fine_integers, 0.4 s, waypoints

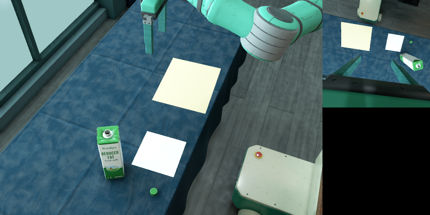R 525 255 1141, 0 0 -100, -8 100 0, 116. Camera 143 1098 1839, 26 -61 -75, -92 -40 0
52486,25464,114148,1184,-31385,8,11601

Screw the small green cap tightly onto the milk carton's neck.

49955,31926,108776,6245,-30770,25,10401
